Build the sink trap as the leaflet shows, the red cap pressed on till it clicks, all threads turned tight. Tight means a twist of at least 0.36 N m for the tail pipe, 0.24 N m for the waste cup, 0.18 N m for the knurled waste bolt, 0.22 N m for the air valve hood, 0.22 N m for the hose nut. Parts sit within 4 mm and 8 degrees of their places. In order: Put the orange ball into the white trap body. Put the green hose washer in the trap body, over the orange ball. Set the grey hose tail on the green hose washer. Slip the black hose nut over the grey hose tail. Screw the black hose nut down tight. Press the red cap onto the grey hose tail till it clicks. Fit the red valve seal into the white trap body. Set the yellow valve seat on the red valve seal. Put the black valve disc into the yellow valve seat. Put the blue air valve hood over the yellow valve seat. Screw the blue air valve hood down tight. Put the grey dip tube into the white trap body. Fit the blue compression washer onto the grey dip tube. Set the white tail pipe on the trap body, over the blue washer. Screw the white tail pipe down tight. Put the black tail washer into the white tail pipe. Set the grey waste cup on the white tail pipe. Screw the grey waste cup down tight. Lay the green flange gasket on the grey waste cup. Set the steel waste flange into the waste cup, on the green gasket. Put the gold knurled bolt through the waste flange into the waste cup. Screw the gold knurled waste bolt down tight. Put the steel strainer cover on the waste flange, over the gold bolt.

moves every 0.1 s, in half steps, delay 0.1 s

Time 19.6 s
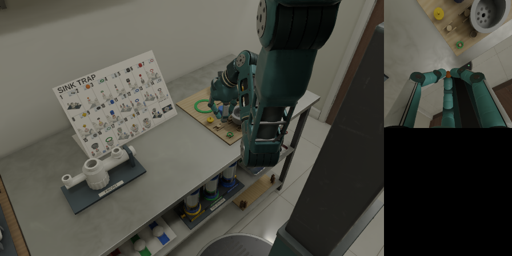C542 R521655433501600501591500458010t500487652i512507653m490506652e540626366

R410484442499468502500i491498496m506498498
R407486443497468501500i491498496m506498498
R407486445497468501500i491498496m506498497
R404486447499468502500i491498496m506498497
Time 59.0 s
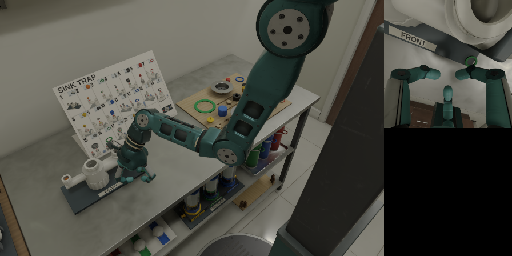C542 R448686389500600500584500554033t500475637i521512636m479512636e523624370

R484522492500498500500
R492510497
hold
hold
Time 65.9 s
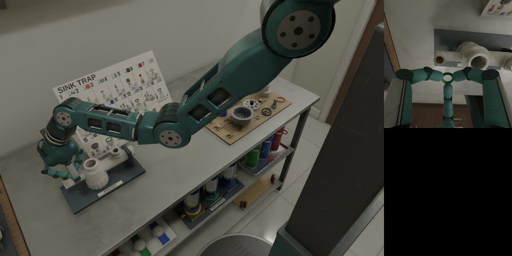C542 R403662376501600500597499523021t500481636i516509636m484509637e485606370

R478518508i497496498m503497498
R491518503i498496498m502497498
R497510501t500502499i498497499m501498499
Ri498497499m501498499
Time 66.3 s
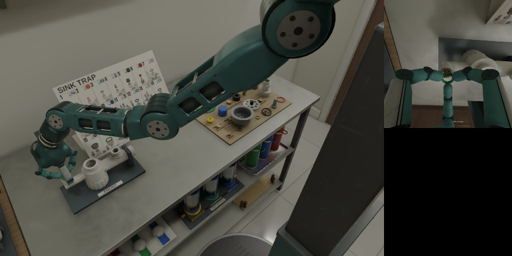C542 R397666377500600500597500523021t500481636i516509636m484509637e479600371

Ri498497498m501498499
Ri498497498m501498499
Ri498497498m501498499
Ri498497498m501498499
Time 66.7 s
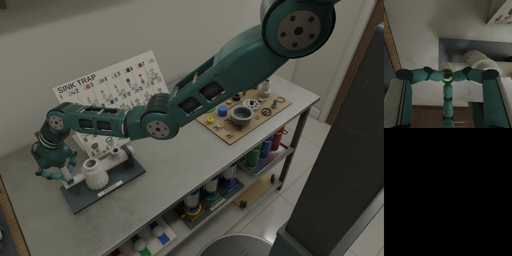C542 R397666377500600501597500523021t500481636i516509636m484509637e480601371

Ri498497498m501498499
Ri498497498m501498499
Ri498497498m501498499
Ri498497498m501498499
Ri498497498m501498499
R495502503498500499500i498497498m501498499
R493502502i498497498m501498499
R495502503i498497498m501498499
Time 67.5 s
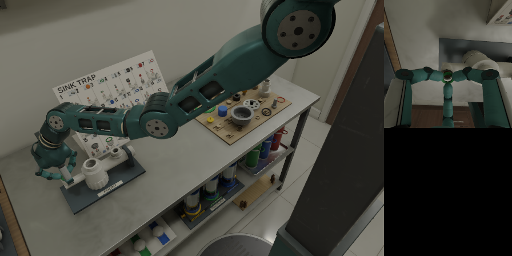C542 R397666377500600500597500523021t500481636i516509636m484509637e479600371

R497504501i498497498m501498499
R500506500i498497498m501498499
R500508500i498497498m501498499
Ri498497498m501498499
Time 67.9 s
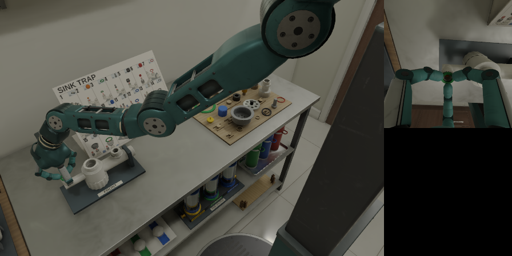C542 R396668377500600500597500523021t500481636i516509636m484509637e478599371

R500504500i498497498m501498499
Ri498497498m501498499
Ri498497498m501497499
Rt500503498i497497498m502497499
Ri497496498m502497499
Ri498497498m502497499
R500504500t500501500i499499500m501499500
Rt500499500i501500500m499500500
Rt500498500i501501500m499501500
Rt500497500i502501500m498501500
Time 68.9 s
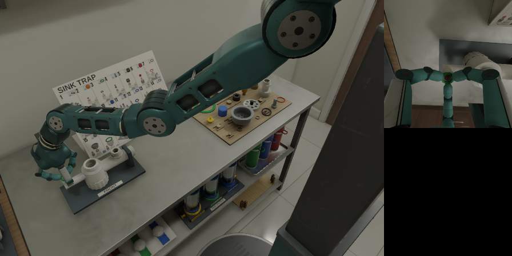C542 R396668377500600500597500523021t500481636i516509636m484509636e478599371

Rt500497500i503502500m497502500
Rt500497500i503502500m497502500
Rm497502500
Ri502501500
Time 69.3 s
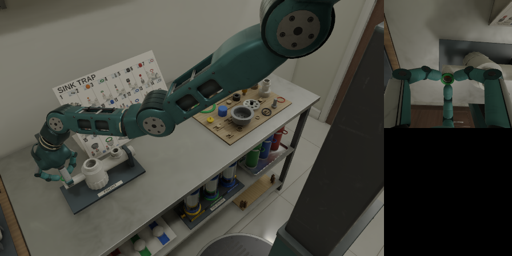C542 R396668377500600500597500523028t500477636i519511636m481511636e478599371

hold
hold
hold
R500488500
R500474500
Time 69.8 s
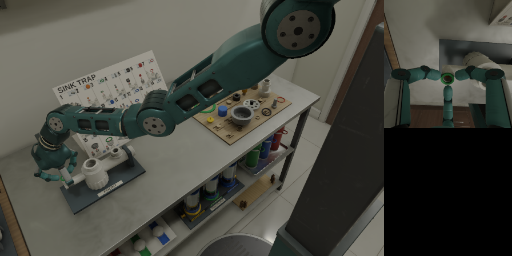C542 R396668377500600500597500523031t500476636i520512636m479512636e478599371

R502468501
R502472501
R500484500
R500494500
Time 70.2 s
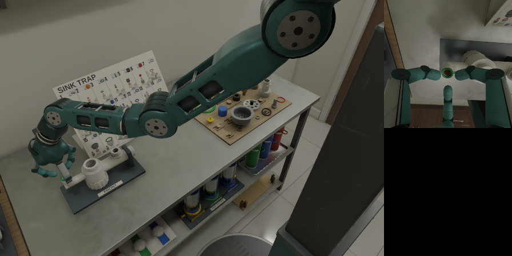C542 R397663377500600500597500523031t500476636i520512636m479512636e479600371

hold
hold
Rt500500501i501500501m500500501
Rt500493507i506504507m494504507
Rt500476516i522513516m478513516
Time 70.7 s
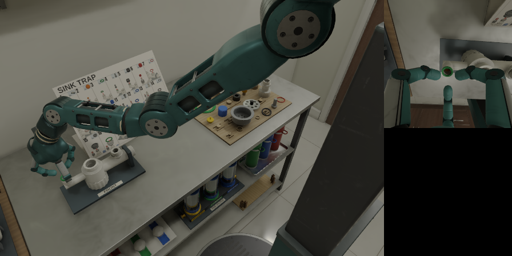C542 R397662377500600500597500523032t500476637i521512637m479512637e479600371

Rt500457516i537521516m463521516
Rt500451508i543525508m457525508
Rt500466501i529517502m472516501
Rt500482498i517510498m483510498
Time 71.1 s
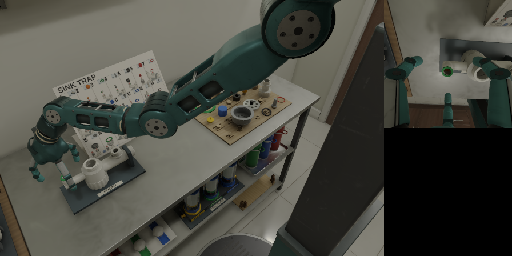C542 R397662377500600500597500523129t500427654i562536654m438536655e479600371

hold
hold
hold
R513488511500502500500t500506500i498499500m503498500
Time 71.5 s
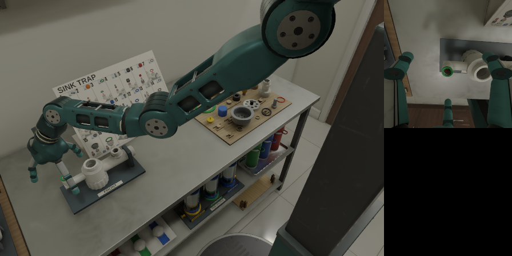C542 R397662377500600500597500523148t500416653i573542653m427542653e479600371

R528478522500506500500t500514500i493496500m508496500
R549478537500510500500t500512500i490494500m510494500
R564480547500512500500t500508499i491495499m509495499
R579482558500514500500t500505499i491495499m509495499
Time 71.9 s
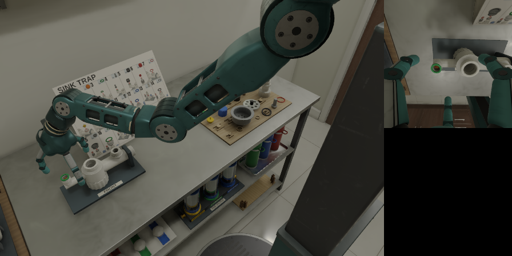C542 R404658383500600500598500518130t500429653i564537653m436537653e484605372

R585482562501516498500t500504500i490494500m509495500
R588484565501518498500t500505500i489494500m510494500
R590484566499520497500t500506500i489494500m511494500
R591486567499520497500t500508500i490494500m510494500
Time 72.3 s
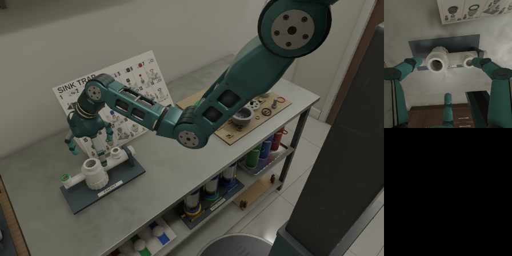C542 R422654397499600500600501505107t500435652i552530652m447530653e498614376

R590486564501522498500t500508500i489494500m510494500
R592488565501524498500t500508500i489494500m510494500
R593488563501524498500t500508500i490494500m510494500
R591490562501524498500t500508500i490494500m510494500
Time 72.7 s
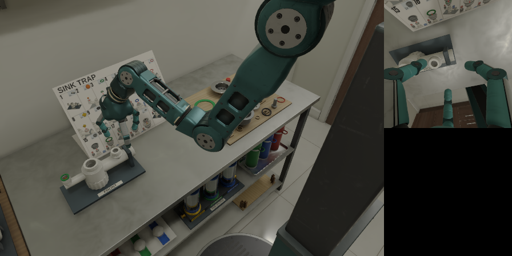C542 R442651411500600499599500488081t500445652i539523652m460523653e511619378

R592490560501526498500t500510500i490494500m510494500
R593490561501528498500t500512500i490494500m511494500
R594492559501528498500t500512500i490494500m511494500
R595494557501528498500t500512500i490494500m511494500
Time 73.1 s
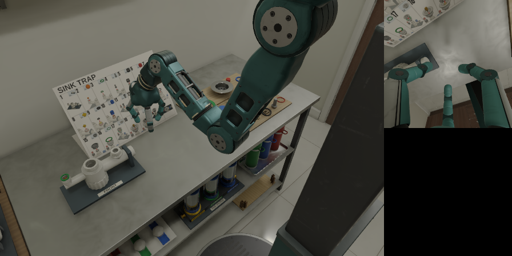C542 R462649424500600500595500469054t500458652i527516653m472516653e521622379

R595494557501530498500t500512500i491495500m510494500
R597494556501532498500t500512500i495497500m505497500
R597496556501532498500t500512500i497498500m504498500
R598496554501532498500t500502499i495497498m505497498
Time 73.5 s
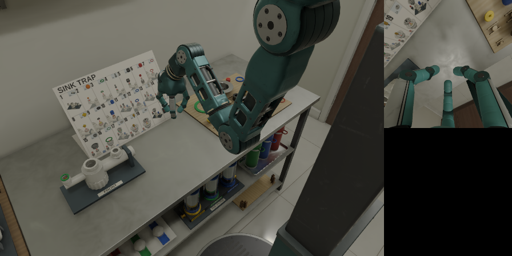C542 R483648436500600500586500448029t500473652i518510653m482510653e528623379

R598498554501534498500t500510495i483490491m517490491
R598498552501534498500t500504500i500500501m499500500
R598498552501534498500t500507498i495497497m506497497
R600496553501532498500t500512495i488493492m512493492
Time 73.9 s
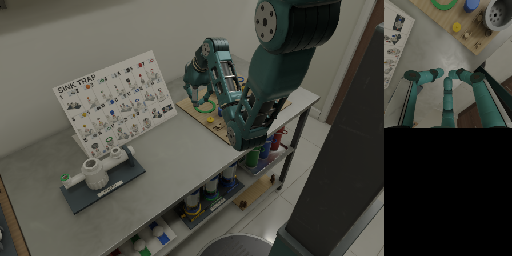C542 R504647447500600499570500429012t500481651i510506650m490506650e533624381

R598496552503532499500t500499502i506503503m494503503
R598498552501532498500i510506505m490506505
R598498552501530498500
R598496554501528498500
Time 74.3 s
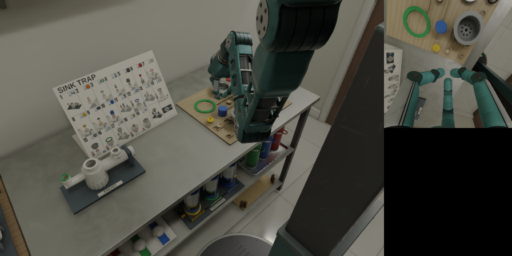C542 R525647458500600499551500414017t500482652i514508652m486508652e538623386

R598496554500526500500
R598496552500526500500
R598494552501524498500
R596494553501522498500
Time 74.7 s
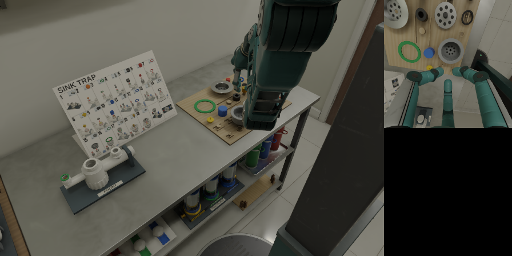C542 R547646470499600499533499406022t500481653i517510652m484510652e544619395

R596494553503522499500
R598492554503522499500
R598492554501520498500
R592494552501516498500
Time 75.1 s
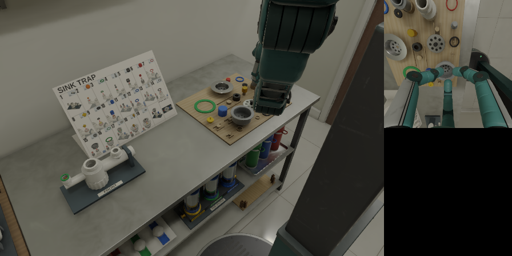C542 R568644481499600499518500402022t500481653i517510652m483510652e552613405

R583494547501514498500
R569494538501512498500
R555494531503510499500
R539496522503506499500
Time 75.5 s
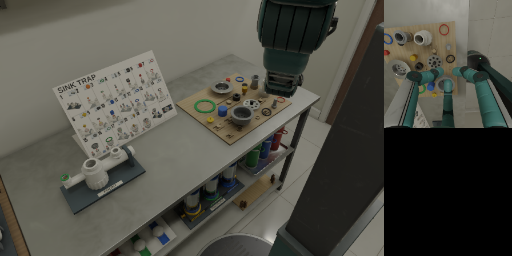C542 R585643491500600499508499400022t500481653i517510652m483510652e561605414

R527498515
R513500506500502500500
hold
R500500500
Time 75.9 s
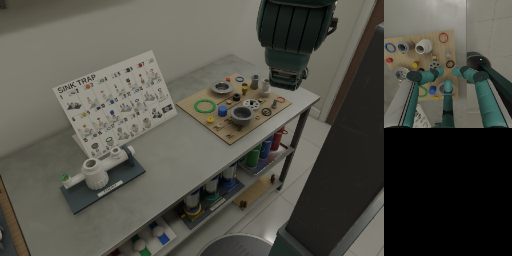C542 R590643494500600500505500400022t500481653i517510652m483510652e565601417

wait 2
R498508499e498510499
R498520499e498522499
R500534500e500536500
R500546500e500544500
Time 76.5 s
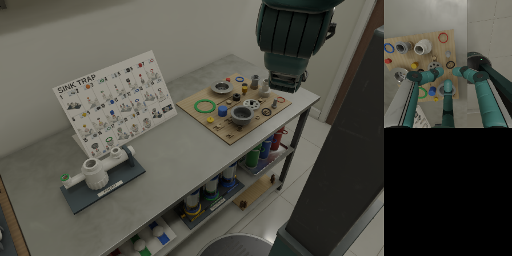C542 R589646494500600500505500400022t500481653i517510652m483510652e564603417

R500556500e499548497
R500552500e499546497
R500546500e499544497
R500542500e500542500
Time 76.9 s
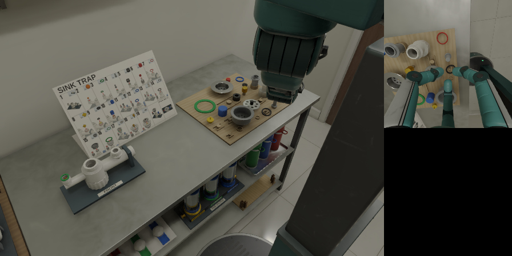C542 R589657494500600499505500400022t500481653i517510652m483510652e564612417

R500540500e500542500
R500540500e500544500
R500542500e500544500
R500544500e498544499
